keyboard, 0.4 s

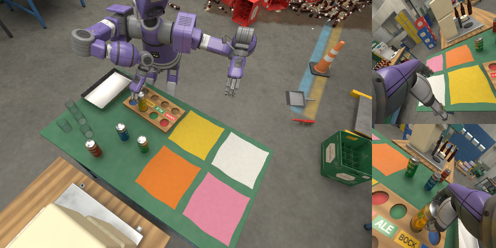R -205 892 726, 0 100 0, -54 0 -84, 45, tips 15 13 124, 24 74 125, 6 73 125, -10 42 56. L 252 696 669, 0 100 0, 18 0 98, 96, tips 15 12 123, 21 -106 124, 4 -106 125, -13 -107 122. Base. Camera 1035, 5 85 53, 100 -6 0

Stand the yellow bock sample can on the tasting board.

R> a1 f8 w2 x15
